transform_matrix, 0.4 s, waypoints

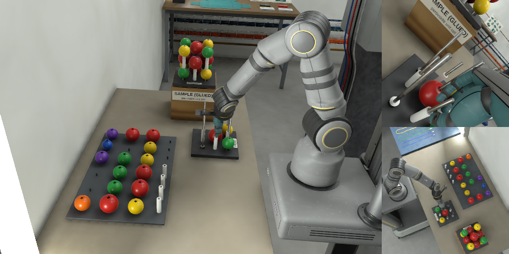R 333 -230 90, 1 -2 -100, -8 -100 2, 13, tips 12 24 104, 18 54 106, 4 46 104. Base. Camera 396 811 747, 3 -85 -53, -100 -6 4
matrix: 0.997 -0.076 0.012 0.333 -0.075 -0.997 -0.021 -0.230 0.014 0.020 -1.000 0.090; gripper: 0.013; thumb: 0.012 0.024 0.104; index: 0.018 0.054 0.106; middle: 0.004 0.046 0.104
base: 0.000 0.000 0.000

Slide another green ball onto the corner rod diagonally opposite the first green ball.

matrix: 0.997 -0.072 0.006 0.336 -0.072 -0.997 -0.026 -0.228 0.008 0.026 -1.000 0.177; gripper: 0.017; thumb: 0.013 0.024 0.104; index: 0.018 0.055 0.106; middle: 0.004 0.055 0.105
